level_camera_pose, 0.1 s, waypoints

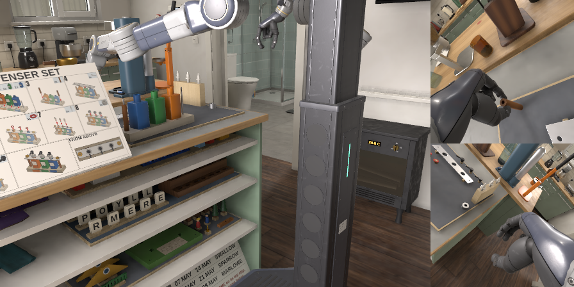R 218 101 1599, 0 100 0, -87 0 49, 34, tips 15 22 124, 24 72 126, 6 71 125, -10 40 66, -21 39 59. L -491 274 1404, 0 100 0, 83 0 -56, 3, tips 15 -32 124, 16 -57 125, 6 -44 72, -10 -40 64, -21 -40 58. Base. Camera 1247, -1 32 95, 100 3 0
R555525650500600500413500549034t500500500i500500500m500500500r500500500l500500500 L377568601500600500583500444003t500500500i500500500m500500500r500500500l500500500 B500500500

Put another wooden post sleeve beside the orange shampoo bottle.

R555525650500600500412500548034t500499500l500500499 L377560601500600500582500443000t502487496i502512495m500500496r500500496l501499497 B501500499
